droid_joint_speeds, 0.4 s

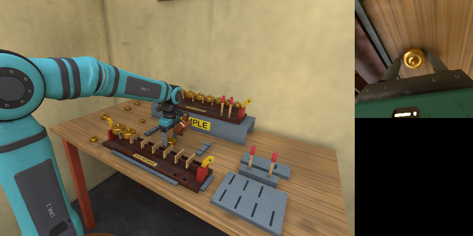R joints -25 -6 117 0 69 91, 526 213 21, 0 -1 -100, 91 41 0, 72. Base. Camera 147 -459 479, 48 78 -41, 85 -52 1

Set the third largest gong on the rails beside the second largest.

[0.00, 0.00, 0.00, 0.00, 0.00, 0.00, 0.71, 0.000, 0.000, 0.000]
